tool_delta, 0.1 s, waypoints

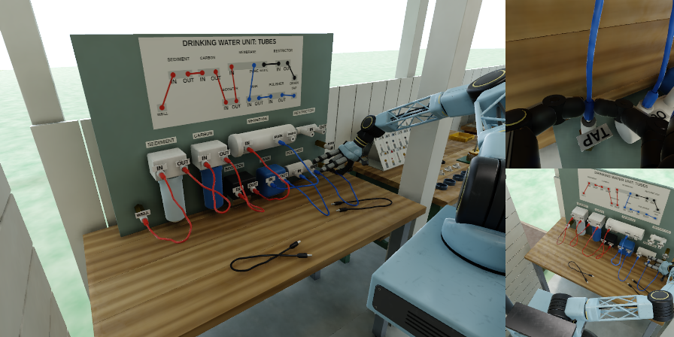R 378 573 1259, -53 84 9, -78 -44 -45, 9, tips 0 -18 157, 30 122 159, 0 14 159, -30 126 156. Base. Camera 636, -1 39 92, 100 3 0

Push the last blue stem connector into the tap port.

R500501502500499500491t500515491i500504496m500476485r500500500 B500500500
